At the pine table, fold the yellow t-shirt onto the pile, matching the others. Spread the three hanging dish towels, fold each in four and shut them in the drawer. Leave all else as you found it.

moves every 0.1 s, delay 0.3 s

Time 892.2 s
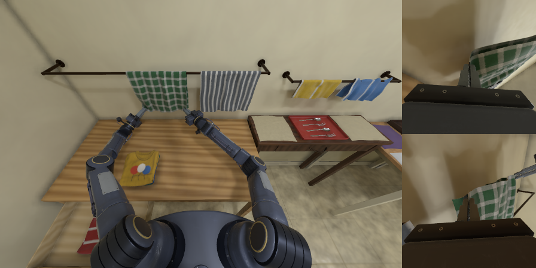C548 R476640428436500577423495436002e569650328 L410640430555469578511411457002e399628315 E500549

hold
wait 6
R501495496499499500500 L501495495499499501500
R501491492497497500500 L501491490497499501500
R502487487494495499500 L500486483495499502500
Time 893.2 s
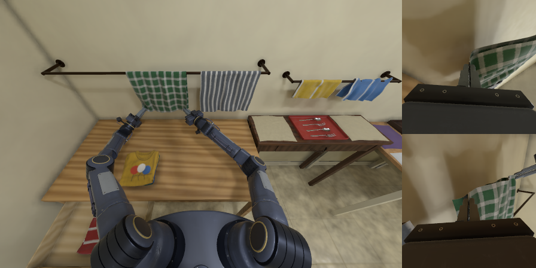C548 R476640428436500577423495436002e569650328 L410640430555469578511411457002e399628315 E500549

R501485483492494498500 L501484479494500502500
R501482481491493498500 L501481477493500503500
R500481480491492498500 L501479477492499503500
R501480480490492498500 L501478477492499503500
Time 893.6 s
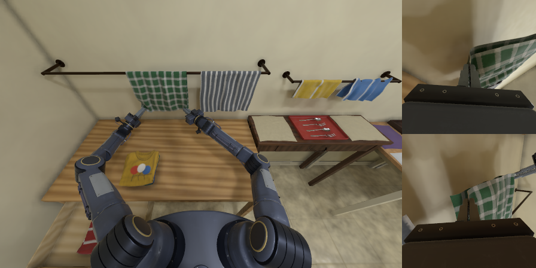C548 R476637425433503574426492433002e573644329 L410637427554473580513409460002e392622309 E500549

R501480479489493498500 L501478477492499502500
R500480479488495499500 L501478479492498501500
R500479480488496499500 L501477480492498501500
R501478481488496499500e467397478 L501477480493498501500
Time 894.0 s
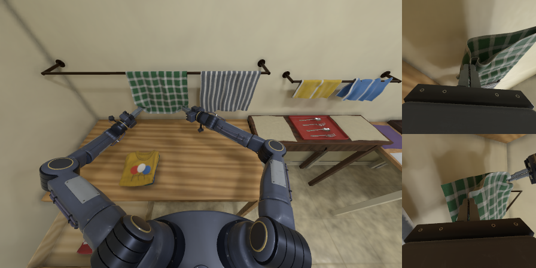C548 R476630418426514566433485428002e582619332 L410630418554483583517406470002e383606298 E500549

R503475481488497499500e457405470 L500476480493497501500
R504475480487497498500 L500475481492497501500
R504475481487497498500 L501474481492497501500
R504476481487497498500 L501475482492497501500
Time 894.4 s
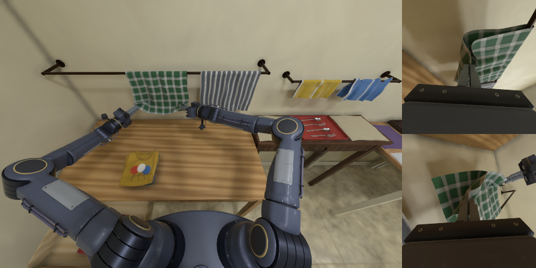C548 R475621411422525558437474427002e577582328 L410621410551493586519404481002e381591288 E500549

R503476481486497499500 L502474481492497501500
R503476481487497499500 L501475481492497501500
R502476481487497499500 L501474481492498501500
R501476481487497499500 L501475482492498500500
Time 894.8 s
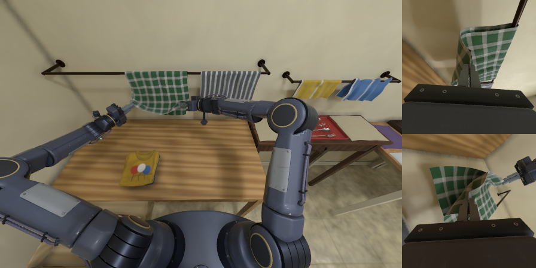C548 R476611403420536548440462429002e563557315 L409611403547504588520402493002e383575279 E500549

R501476481487497499500 L501475482492497501500
R501476481488499500500 L501475481493497501500
R501476481490501501500 L501475481495497500500
R501475481491503501500 L501475481496498500500
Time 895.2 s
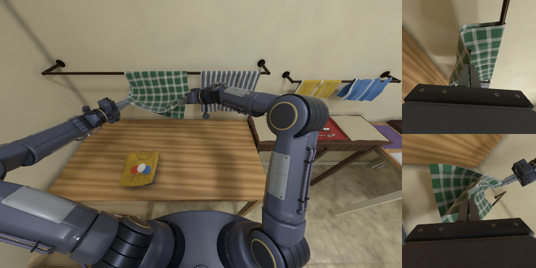C548 R476601395419546537442451435002e556548307 L409601395544515589521402506002e392560272 E500549

R501476481491504501500 L501475481496498500500
R501475481491505502500 L501475480496498500500
R501476481492505502500 L502475481497498499500
R501475481492506502500 L501474481497497499500
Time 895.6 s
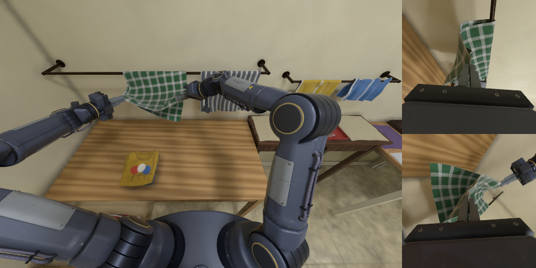C548 R477591388419550530442441443002e555543300 L409591388540522589521403515002e402548265 E500549

R501475481492506502500 L501475481497497500500
R501475480492505502500 L501475481497498500500
R501476480492505501500 L502476481497498500500
R501475481491505501500 L501475481497498499500
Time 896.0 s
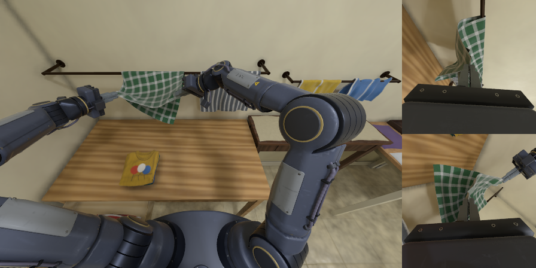C548 R476581381420552530440434456002e555539292 L409581381537526589519404520002e413540258 E500549

R501475481491505502500 L501475481497498499500
R501475481492505502500 L501475481497498500500
R501475480492506502500 L501475480497497500500
R501475480492505502500 L501475480497497500500
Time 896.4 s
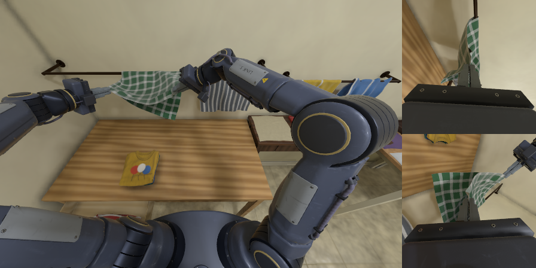C548 R476573374421554530438428467002e555535284 L409572374534530589519405525002e424535253 E500549

R501476480492505501500 L501475480497498499500
R501475478492505501500 L501473475497498499500
R501474475493506502500 L501471469497498500500
R502473472494506503500 L501468464
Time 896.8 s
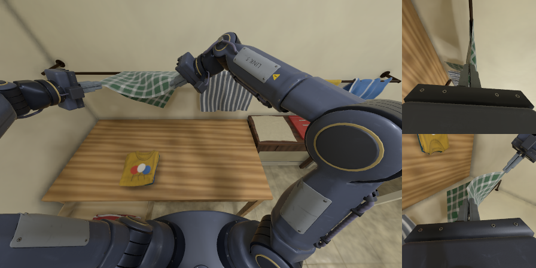C548 R476562366422555529439423482002e557533277 L409562366531534589516406530002e434532248 E500549

R502476479495507503500 L502475477499499500500
R500479486496508503500 L500480486
R500479484497508504500 L500479485499499500500
R501476479497508504500e507497480 L501476480499499500500e515499499
